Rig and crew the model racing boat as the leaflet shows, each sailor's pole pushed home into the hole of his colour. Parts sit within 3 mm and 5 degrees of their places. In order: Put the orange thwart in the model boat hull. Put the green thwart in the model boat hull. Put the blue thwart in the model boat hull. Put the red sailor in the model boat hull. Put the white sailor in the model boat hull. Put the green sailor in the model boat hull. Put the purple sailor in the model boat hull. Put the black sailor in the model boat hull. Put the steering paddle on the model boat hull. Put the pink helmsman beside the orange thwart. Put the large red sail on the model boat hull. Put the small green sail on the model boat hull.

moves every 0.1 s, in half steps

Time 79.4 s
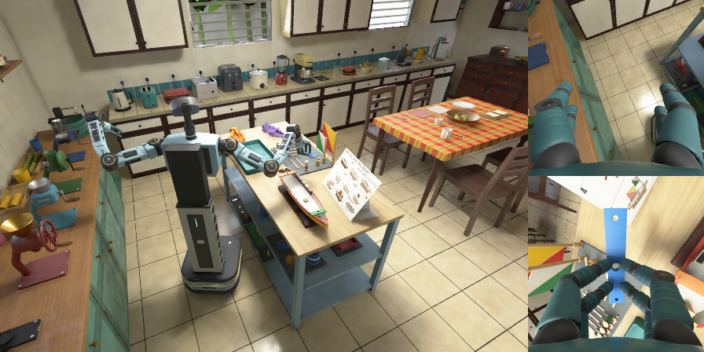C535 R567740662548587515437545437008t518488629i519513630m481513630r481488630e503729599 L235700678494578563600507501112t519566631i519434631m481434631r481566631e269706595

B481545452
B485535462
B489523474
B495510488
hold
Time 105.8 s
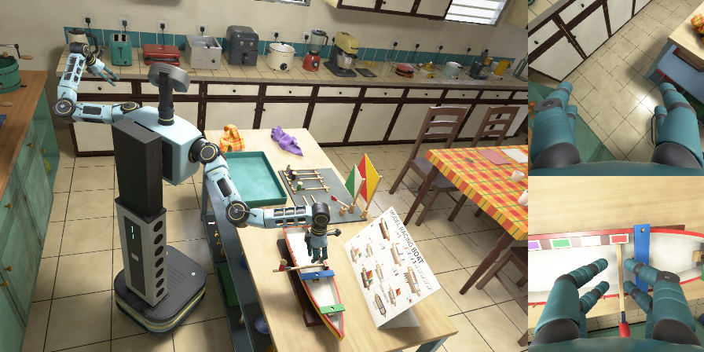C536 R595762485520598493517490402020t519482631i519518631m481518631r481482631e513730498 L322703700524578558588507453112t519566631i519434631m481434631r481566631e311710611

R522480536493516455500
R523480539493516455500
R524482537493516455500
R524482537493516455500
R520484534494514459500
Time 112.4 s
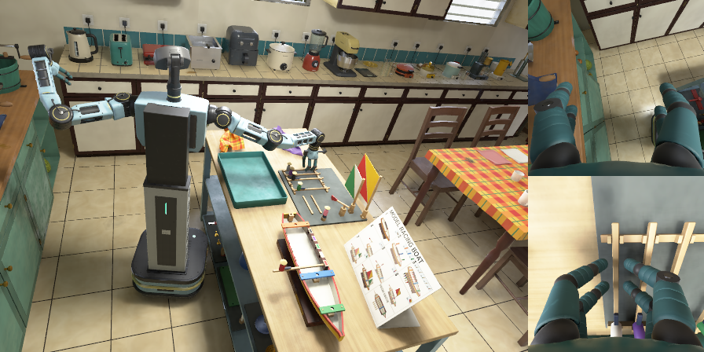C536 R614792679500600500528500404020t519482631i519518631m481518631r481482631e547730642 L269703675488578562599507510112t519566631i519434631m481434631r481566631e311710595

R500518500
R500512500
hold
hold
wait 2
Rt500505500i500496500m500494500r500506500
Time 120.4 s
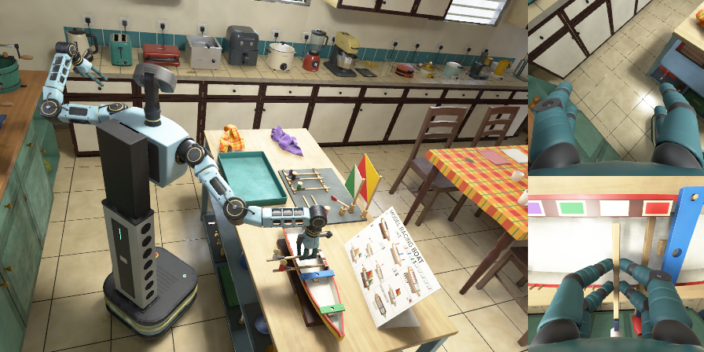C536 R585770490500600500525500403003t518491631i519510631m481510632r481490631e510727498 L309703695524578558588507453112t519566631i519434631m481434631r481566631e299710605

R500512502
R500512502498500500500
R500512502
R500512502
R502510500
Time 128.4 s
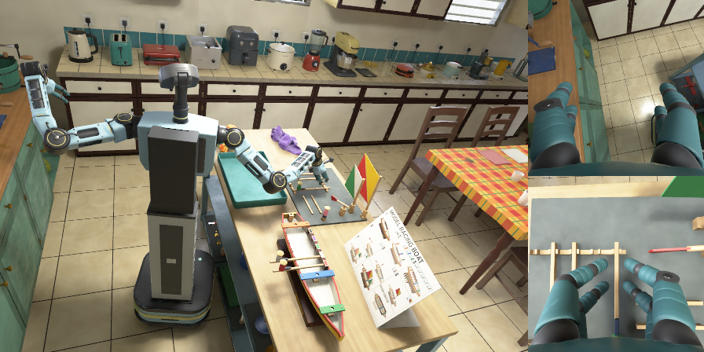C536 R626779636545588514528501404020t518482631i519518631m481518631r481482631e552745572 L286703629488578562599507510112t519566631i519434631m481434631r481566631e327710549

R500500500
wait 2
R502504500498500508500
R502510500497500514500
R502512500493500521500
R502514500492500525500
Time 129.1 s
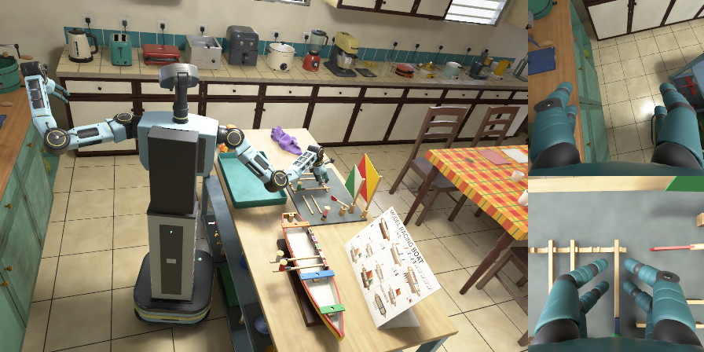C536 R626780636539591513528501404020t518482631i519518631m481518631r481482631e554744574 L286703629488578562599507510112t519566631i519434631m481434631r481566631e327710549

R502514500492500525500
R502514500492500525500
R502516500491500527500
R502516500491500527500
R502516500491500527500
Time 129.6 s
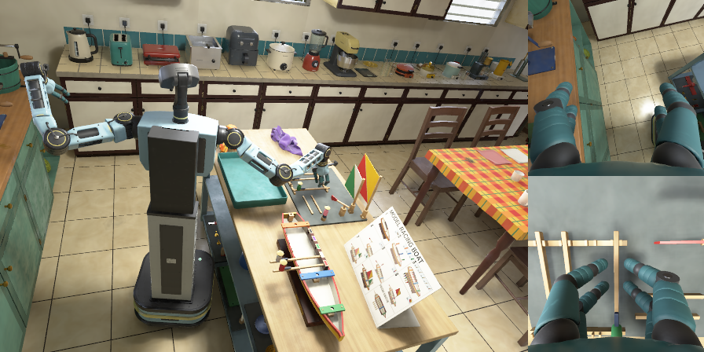C536 R626784636521598507528501404020t518482631i519518631m481518631r481482631e559739582 L286703629488578562599507510112t519566631i519434631m481434631r481566631e327710549

R502516500492500525500
R500516500492500525500
R500516498492500525500
R502522499493500519500
R502528499497500514500
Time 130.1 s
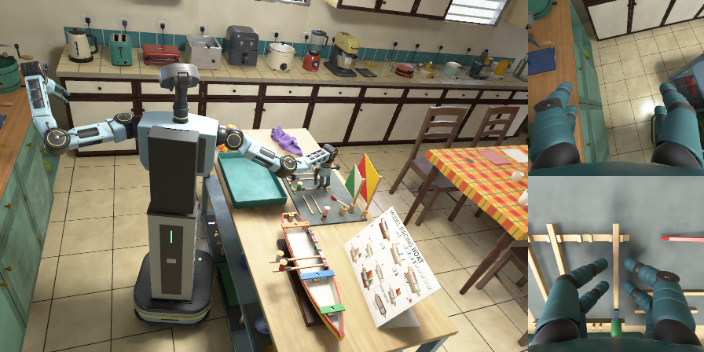C536 R626788636503600501528500404020t518482631i519518631m481518631r481482631e563732591 L286703629488578562599507510112t519566631i519434631m481434631r481566631e327710549

R500530500499500506500
R500528500
R500520500
R500514500
hold
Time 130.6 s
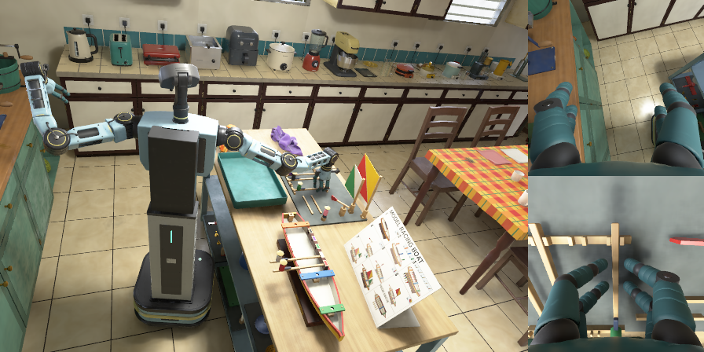C536 R626793636500600500528500404020t518482631i519518631m481518631r481482631e563732594 L286703629488578562599507510112t519566631i519434631m481434631r481566631e327710549

hold
hold
hold
Rt500505500i500495500m500494500r500506500
hold
Rt500505500i500495500m500494500r500506500
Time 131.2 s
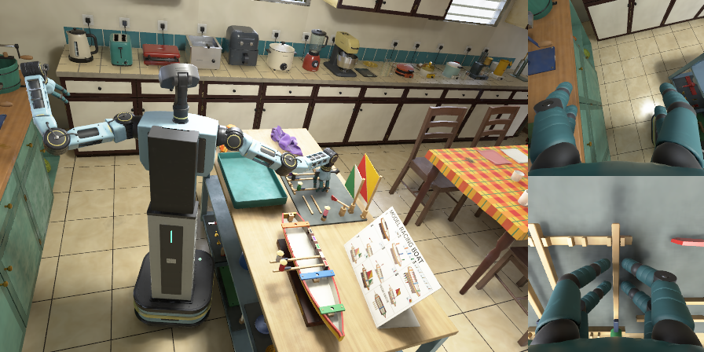C536 R626794636500600500528500404013t518486631i519515631m481514631r481486631e563732594 L286703629488578562599507510112t519566631i519434631m481434631r481566631e327710549

Rt500505500i500495500m500494500r500506500
Rt500505500i500495500m500494500r500506500
Rt500505500i500495500m500497500r500503500
Rt500502499i500497499m500495498r500505498
Rt500506497i500489495m500488494r500512494
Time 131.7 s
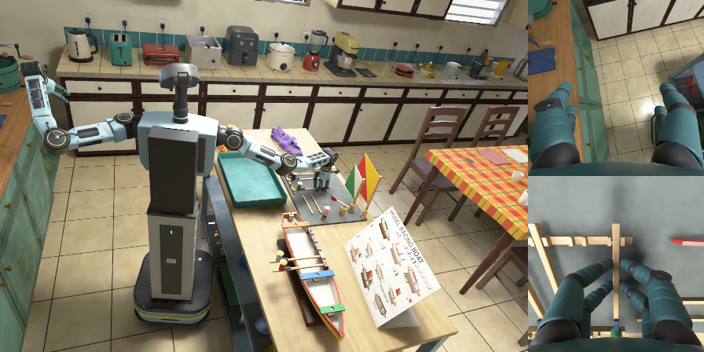C536 R626794636500600500528500404006t518490631i519512632m481511632r481489632e563732594 L286703629488578562599507510112t519566631i519434631m481434631r481566631e327710549

Rt500511494i500482491m500481490r500519490
Rt500512494i500481490m500479489r500521489
Rr500520490
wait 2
R500480500e500502500
R499458498
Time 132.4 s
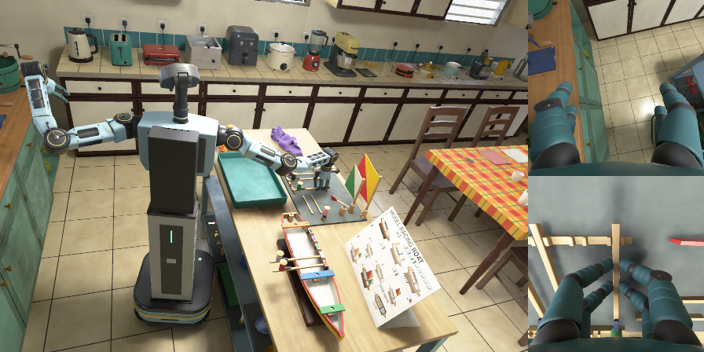C536 R626792636500600500528500404003t518491630i519510631m481510631r481490631e563732594 L286703630488578562599507510112t519566631i519434631m481434631r481566631e327710549

R493432494502498492500
R489414487504498484500
R483398477504498474500
R479386468507496465500
R474380463508496459500e466534423
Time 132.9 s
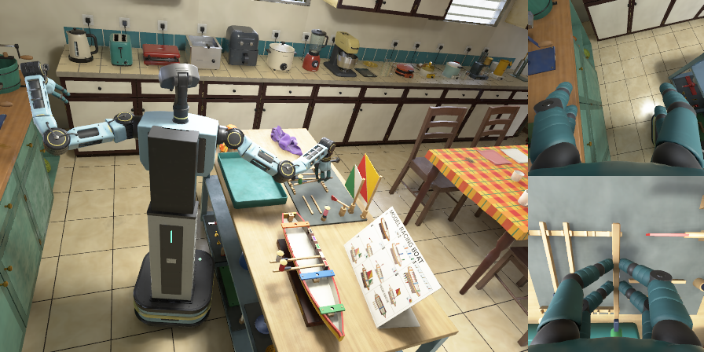C536 R624773633516599504530499405003t518491630i519510631m481510631r481490631e561735582 L286703629488578562599508510112t519566631i519434631m481434631r481566631e327710549

R473380460509496455500e468524424
R475382461509498457500e471510429
R476390463508496459500e475502438
R481408470506496467500
R485430478504498474500
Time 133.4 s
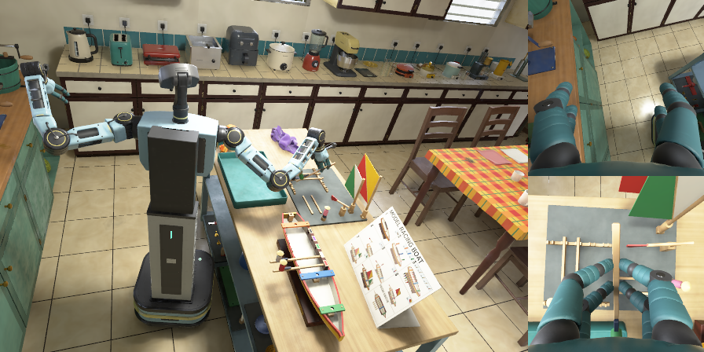C536 R620750626544589511532496405003t518491630i519510631m481510631r481490631e554739568 L286703629488578562599507510112t519566631i519434631m481434631r481566631e327710549

R491458487502500484500
hold
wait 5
R500500502
hold
hold
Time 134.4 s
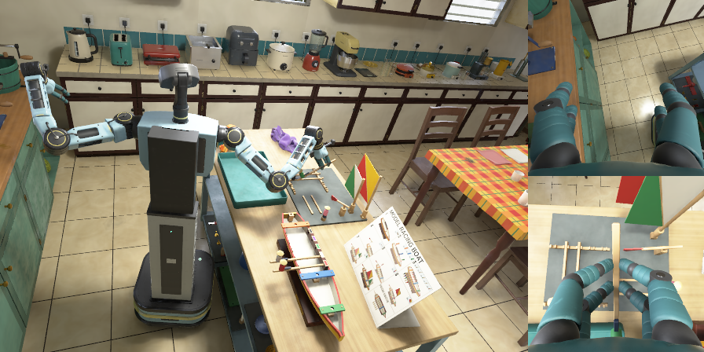C536 R619746625549587512532495405003t518491630i519510631m481510631r481490631e553739566 L286703629488578562599507510112t519566631i519434631m481434631r481566631e327710549

hold
B500501497
B498505488
B496511474
B495517461
B493522449
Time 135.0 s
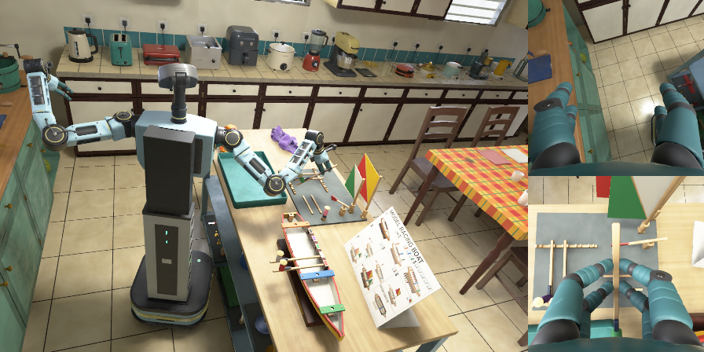C536 R618747610549587508525495403003t518491630i519510631m481510631r481490631e548739557 L287703639492578562600508503112t519566631i519434631m481434631r481566631e321710556

B492525440
B492528433
B491530428
B491531426
B491531427
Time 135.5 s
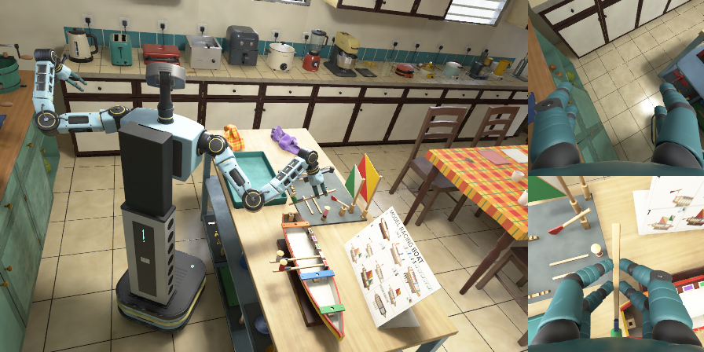C536 R605746560550587496499495400003t518491630i519510631m481510631r481490631e524739526 L291703672509578562597507477112t519566631i519434631m481434631r481566631e304710583

B492530431
B492527437
B493523445
B494518456
B496513468
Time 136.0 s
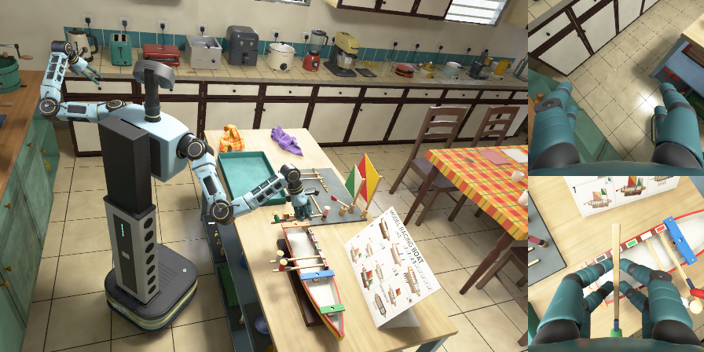C536 R583746520548586485477495403003t518491630i519510631m481510631r481490631e497739505 L302704700522578559590507456112t519566631i519434631m481434631r481566631e296710610

B498508482
hold
hold
hold
hold
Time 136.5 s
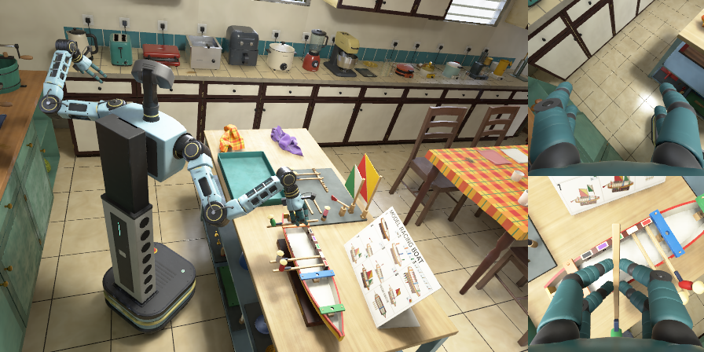C536 R580746515547587483474495404003t518491630i519510631m481510631r481490631e493739503 L305703703524578558588507453112t519566631i519434631m481434631r481566631e295710614

hold
hold
hold
hold
R484518492501496504500
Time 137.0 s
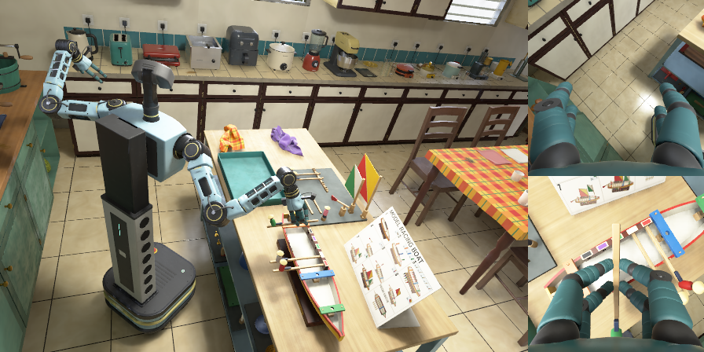C536 R580746515547587483474495404003t518491630i519510631m481510631r481490631e493739503 L305703703524578558588507453112t519566631i519434631m481434631r481566631e295710614

R468534481502492509500
R456546468502484517500
R458546461502476525500t500510495
R475534459502470533500
R497522464503468536500
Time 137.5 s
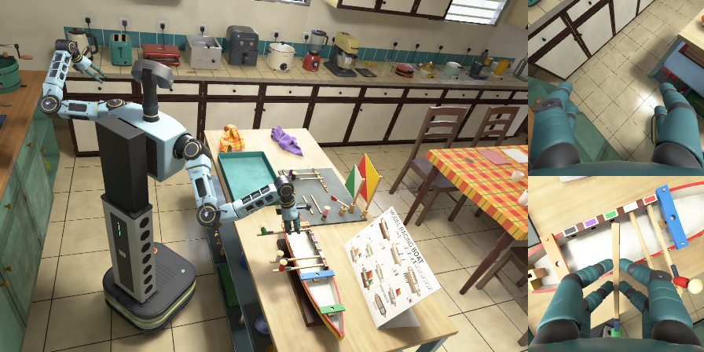C536 R572755508535593490489494401003t518490630i519510631m481510631r481490631e487740501 L305703703524578558588507453112t519566631i519434631m481434631r481566631e295710614

R516516471503466536500
R527520476503466536500
R536528478503468536500
R544538480503468536500
R545544485502470532500
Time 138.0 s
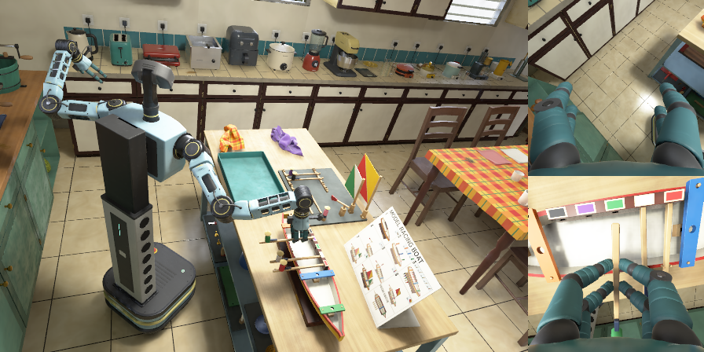C536 R578761503510600499515498401003t518490630i519510631m481510631r481490631e499731502 L305703703524578558588507453112t519566631i519434631m481434631r481566631e295710614

R540546488502474525500
R527542490500482516500
R514534493
R505524497
R502516500
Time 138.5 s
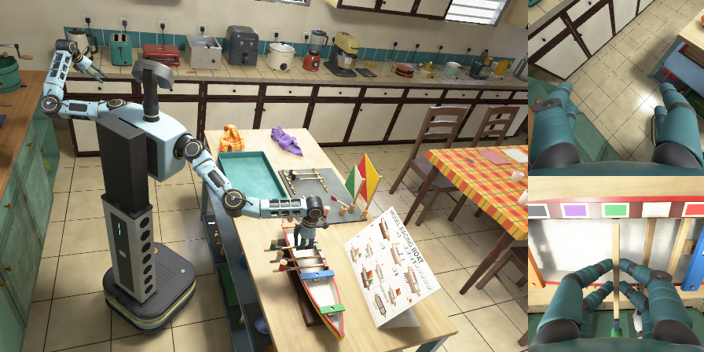C536 R583769501500600500525500403003t518490630i519510631m481510631r481490631e507725507 L305703703524578558588507453112t519566631i519434631m481434631r481566631e295710614

R500510500500500500500
R500504500
hold
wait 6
R498500500
R498504500498500500500
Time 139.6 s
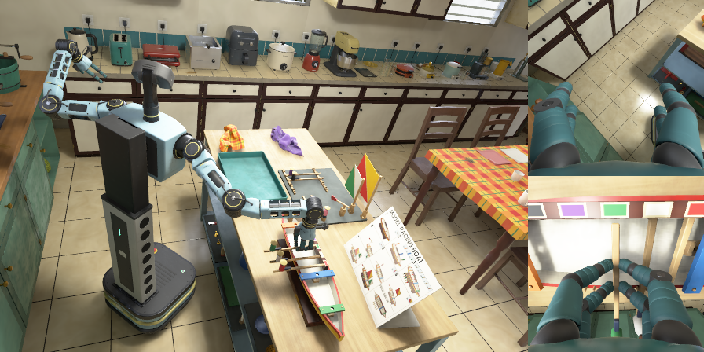C536 R583770501500600501525501403003t518490630i519510631m481510631r481490631e507725507 L305703703524578558588507453112t519566631i519434631m481434631r481566631e295710614

R498508500
R500512500
R500512500
R500512500
R500512500
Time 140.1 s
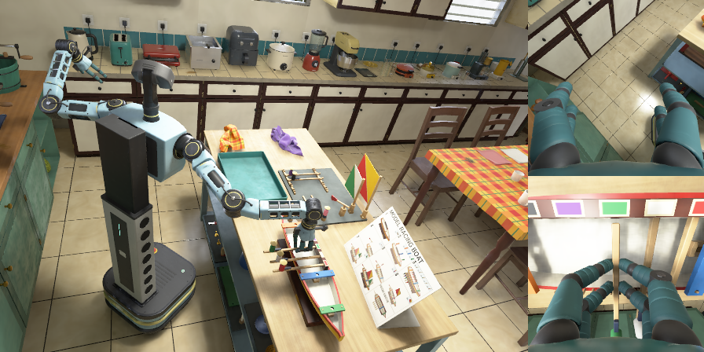C536 R582772501500600500525500403003t518490630i519510631m481510631r481490631e507726507 L305703703524578558588507453112t519566631i519434631m481434631r481566631e295710614

R502512500t500510496r500520489
R506508501
R508504502
R512502503
R512500503
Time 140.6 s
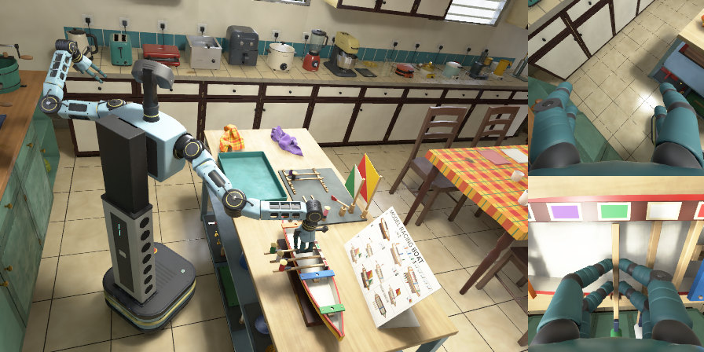C536 R584773501500600500525500403003t518490630i519510631m481510631r481490631e508725507 L305703703524578558588507453112t519566631i519434631m481434631r481566631e295710614

R514500503
R514500503
R512500503
R510500502
hold
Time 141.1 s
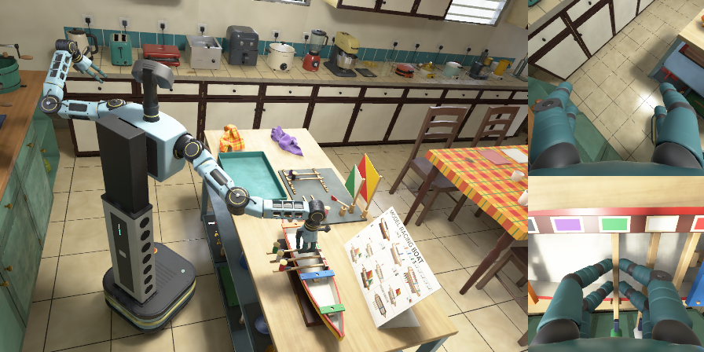C536 R586774502500600500525500403003t518490630i519510630m481510631r481490631e510724509 L305703703524578558588507453112t519566631i519434631m481434631r481566631e295710614

R504498501
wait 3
R502500500
R504500501
R506500501
hold
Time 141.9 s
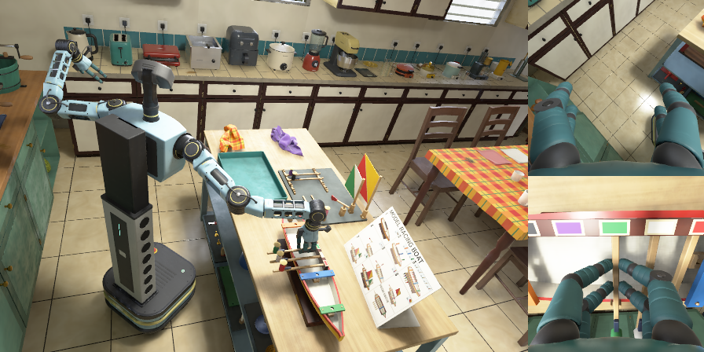C536 R587774502500600500525500403003t518490630i519510630m481510631r481490631e511723510 L305703703524578558588507453112t519566631i519434631m481434631r481566631e295710614

hold
R502500500
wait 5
R502500500
hold
hold
hold
Rt500508497i500487493m500484492r500516492
Rt500503499i500495498m500495498r500506498
Rt500499500i500501500m500501500r500499500
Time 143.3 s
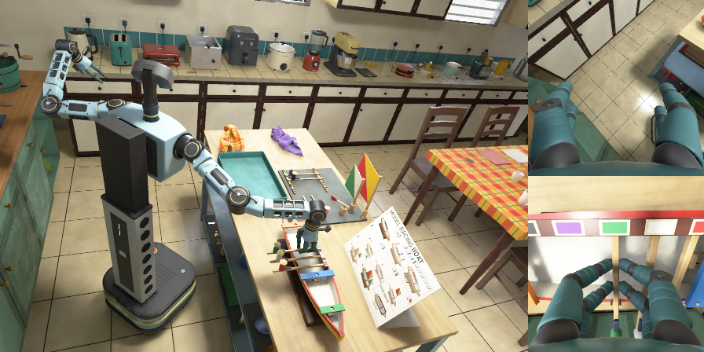C536 R587774502500600500525500403004t518490631i519510630m481510631r481490631e511724510 L305703703524578558588507453112t519566631i519434631m481434631r481566631e295710614

Rt500497500i500503500m500503500r500497500
Rt500495500i500505500m500505500r500495500
Rt500493500i500507500m500508499r500493499
Rt500495500i500505500m500506499
Rm500503500r500497500
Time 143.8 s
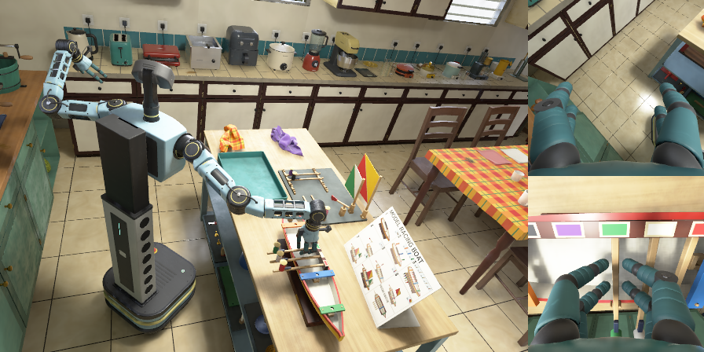C536 R587774502500600500525500403018t518482631i519517631m481517631r481483631e511723510 L305703703524578558588508453112t519566631i519434631m481434631r481566631e295710614

hold
hold
R498478500
R500458502
R500444506500506492500
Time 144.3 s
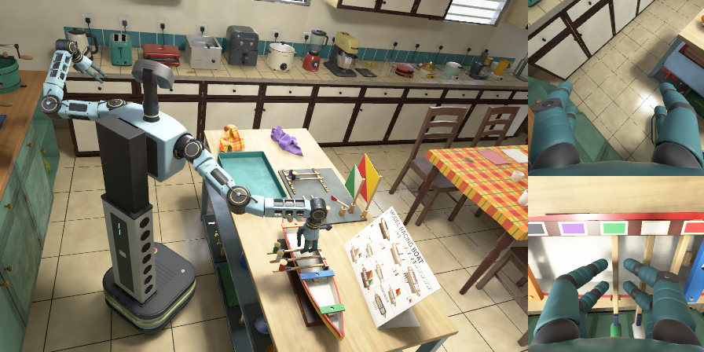C536 R587770502500600500525500403020t518482631i519518631m481518631r481482631e511723510 L305703703524578558588508453112t519566631i519434631m481434631r481566631e295710614

R504444509498510483500
R505452512496516474500
R507462514496520468500
R508470517495522464500
R508472518495522462500
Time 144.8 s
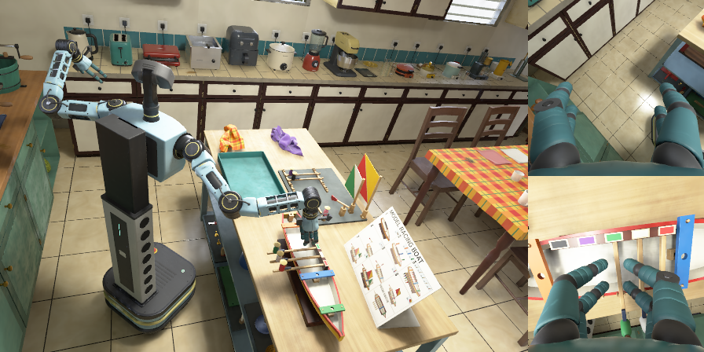C536 R589761505521598495512493401020t518482631i519518631m481518631r481482631e505727505 L305703703524578558588508453112t519566631i519434631m481434631r481566631e295710614

R508474518497522462500
R508476518499520465500
R506480516499516471500
R503486511498512477500
R502492507
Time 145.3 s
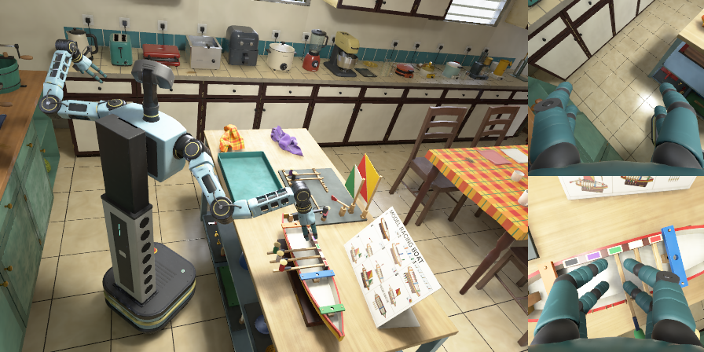C536 R591756508541591490497490401020t518482631i519518631m481518631r481482631e498733503 L305703703524578558588507453112t519566631i519434631m481434631r481566631e295710614

R501496504500504494500
R501498502
hold
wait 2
B500500501
B504499507
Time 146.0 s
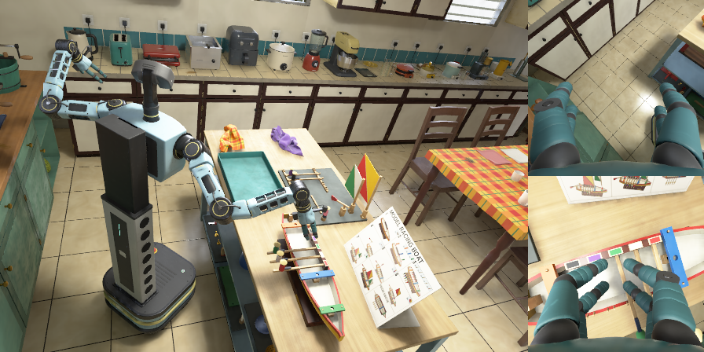C536 R591756509542590489496490401020t518482631i519518631m481518631r481482631e497733503 L305703703524578558588507454112t519566631i519434631m481434631r481566631e295710614

B510497519
B517496532
B524495545
B530494555
B534493564
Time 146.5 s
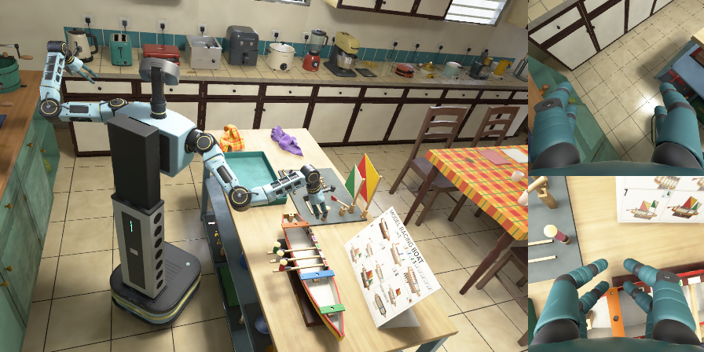C536 R607756548543590496512490401020t518482631i519518631m481518631r481482631e513733524 L294703695514578561595507468112t519566631i519434631m481434631r481566631e297710606

B538492570
B539492573
B539492574
B538492572
B536493567
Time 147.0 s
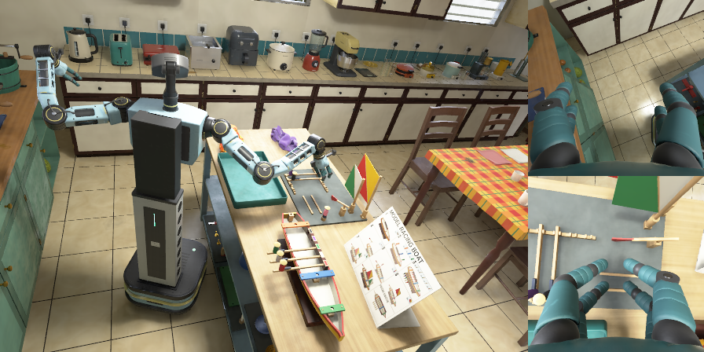C536 R620756622543590508538490408020t518482631i519518631m481518631r481482631e536733572 L279703677497578563600508495112t519566631i519434631m481434631r481566631e306710592

B532494560
B527494550
B521495539
B514497526
B507498513
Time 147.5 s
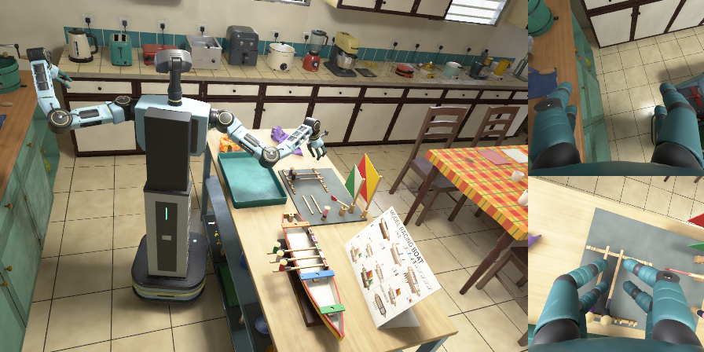C536 R618756663541590514552490415020t518482631i519518631m481518631r481482631e543733605 L272703666488578562599508510112t519566631i519434631m481434631r481566631e313710585

hold
hold
hold
hold
hold
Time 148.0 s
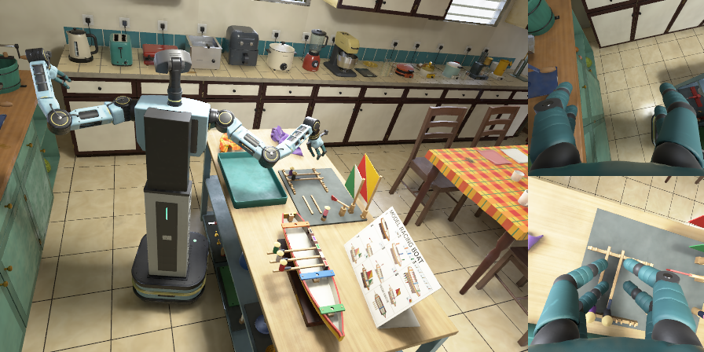C536 R618756663541590515552490415020t518482631i519518631m481518631r481482631e544733606 L272703665488578562599507511112t519566631i519434631m481434631r481566631e314710585

R498520508502506500500
R495544511506514500500
R493572519511524499500
R492590523513530499500
R492590525513530499500
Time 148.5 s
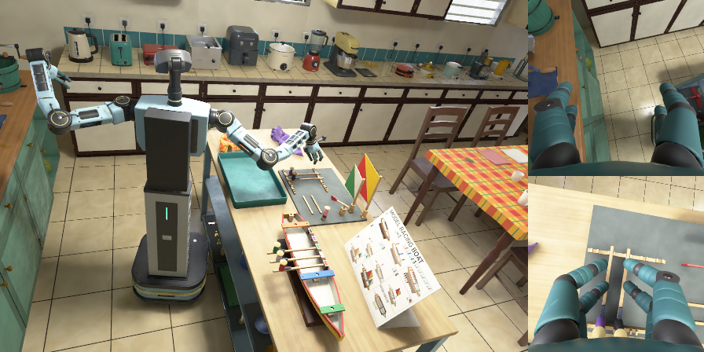C536 R618768666543589514540495408020t518482631i519518631m481518631r481482631e542737606 L272703665488578562599507511112t519566631i519434631m481434631r481566631e314710585

R493578521513526499500
R494558517510520501500
R495538511506514500500
R496524507504508501500
R499514504502504500500
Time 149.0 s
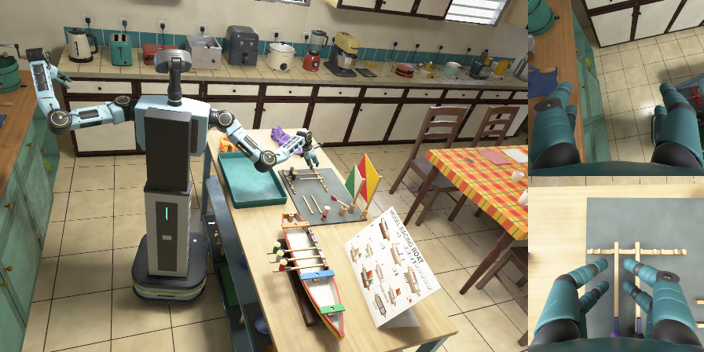C536 R616778669545588513528500404020t518482631i519518631m481518631r481482631e540741607 L272703665488578562599507511112t519566631i519434631m481434631r481566631e314710585

hold
R500502500
hold
hold
R500504500499500506500
R502510500497500514500
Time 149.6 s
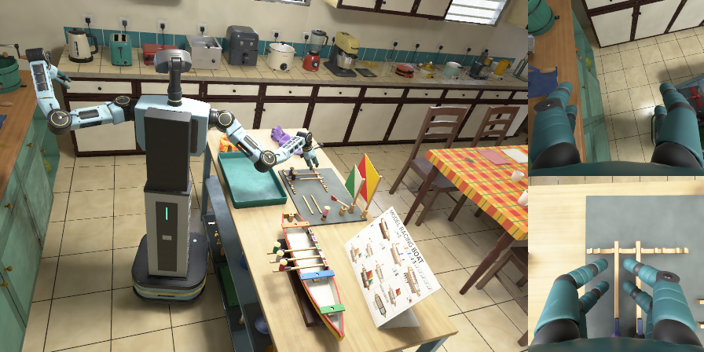C536 R617779669544589513528500404020t518482631i519518631m481518631r481482631e540741607 L272703665488578562599507511112t519566631i519434631m481434631r481566631e314710585

R502512500495500521500
R502514500492500525500
R502514500492500525500
R501516502492500525500
R502516500493502527500
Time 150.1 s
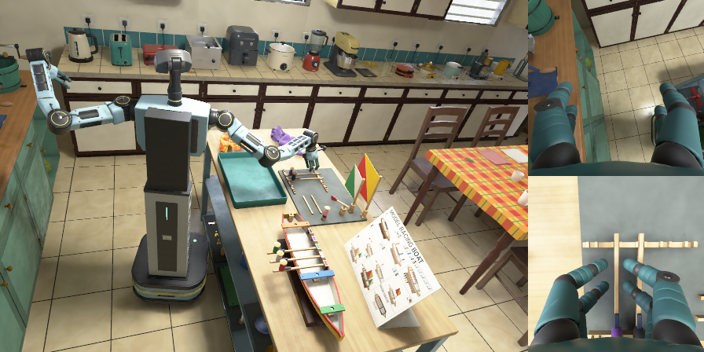C536 R617783669527596508528500404020t518482631i519518631m481518631r481482631e545737613 L272703665488578562599507511112t519566631i519434631m481434631r481566631e314710585

R502516500493500527500
R502514500493500527500
R502516500492500525500
R502516500492500525500
R502516500492500525500
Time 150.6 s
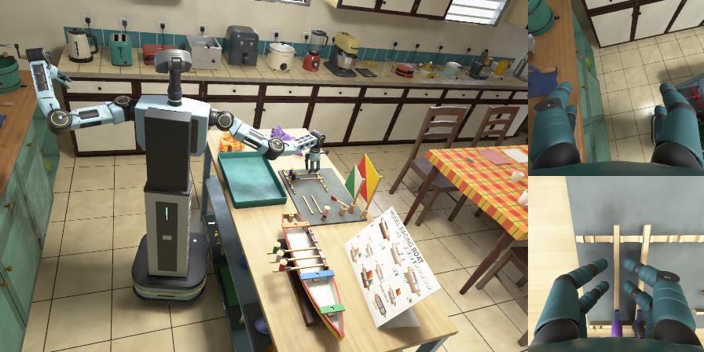C536 R617787669508600502528500404020t518482631i519518631m481518631r481482631e549731623 L272703665488578562599507511112t519566631i519434631m481434631r481566631e314710585

R502522500495502519500
R502528499497502514500
R502530499
R500526498
R500518500
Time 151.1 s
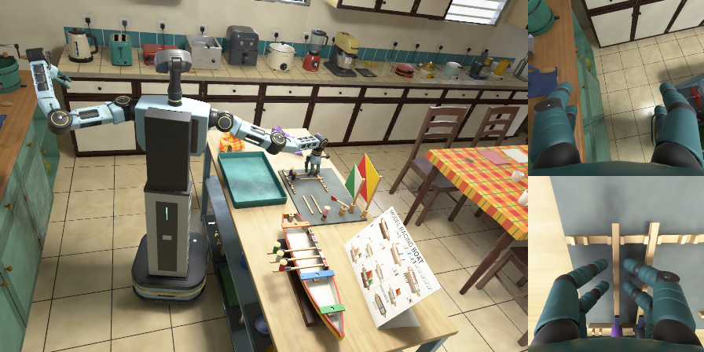C536 R617793669500600500527500404020t518482631i519518631m481518631r481482631e551728632 L272703666488578562599507511112t519566631i519434631m481434631r481566631e314710585

R500512500
hold
hold
hold
Rt500504500i500496500m500495500r500506500
hold
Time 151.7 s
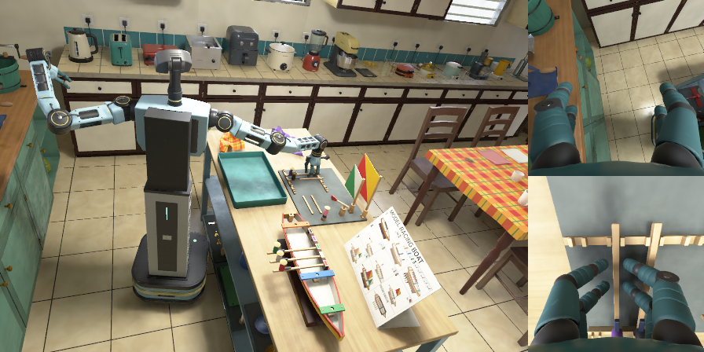C536 R617794669500600500527500404016t518484631i519516631m481516631r481484631e551728632 L272703665488578562599507511112t519566631i519434631m481434631r481566631e314710585

Rm500495500
Rt500504501i500496501m500495500r500506500
Rt500504501i500496501m500495500r500506500
Rt500505500i500496500m500495500r500506500
Rt500506500i500494500m500500499r500500499
Rt500503499i500496498m500495498r500505498
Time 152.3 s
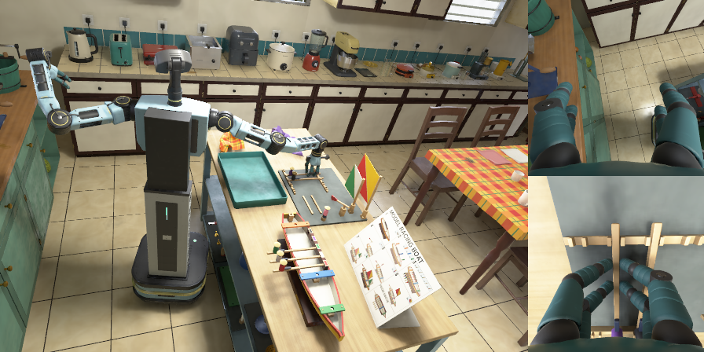C536 R617794669500600500527500404006t518490632i519512632m481512632r481489632e551728632 L272703665488578562599507511112t519566631i519434631m481434631r481566631e314710585

Rt500507497i500488495m500487495r500513494
Rt500511494i500482491m500480491r500520491
Rt500513493i500480489m500479489r500521489
Ri500480490m500480490
hold
hold
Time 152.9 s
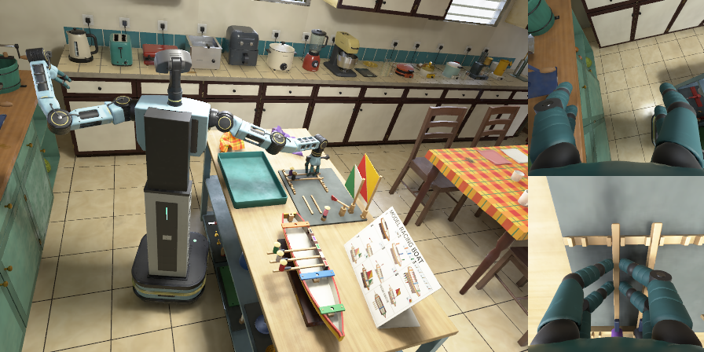C536 R617794669500600500527500404003t518491631i519510631m481510631r481491631e551728632 L272703665488578562599507511112t519566631i519434631m481434631r481566631e314710585

R500482500
R498460500
R498436500501498494500
R497418497503498488500e497504456
R496398493503498480500e490512442
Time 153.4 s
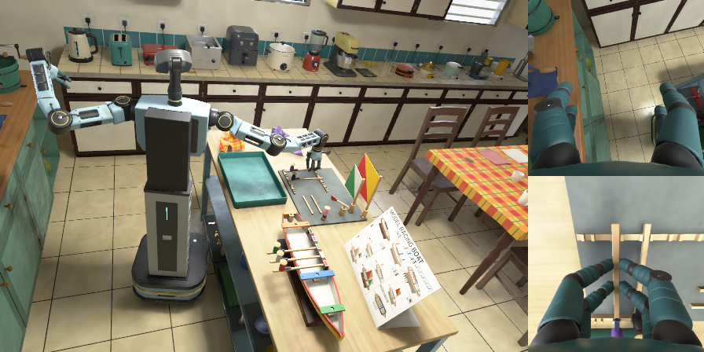C536 R617783669504600502528500404003t518491630i519510631m481510631r481491631e551728628 L272703665487578562599508511112t519566631i519434631m481434631r481566631e314710585

R495382486505498472500e485518436
R496372484506498467500
R496370483507496463500
R496370483507496463500
R496370484507496463500
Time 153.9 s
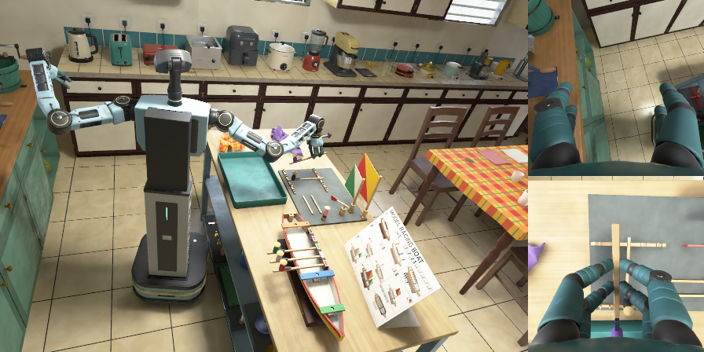C536 R617757666528596508530499405003t518491630i519510631m481510631r481491631e548731616 L272703665487578562599508511112t519566631i519434631m481434631r481566631e314710585

R495374486507498465500
R497382487506498467500
R497404489505498472500t500511495
R498426493503498478500
R499456496
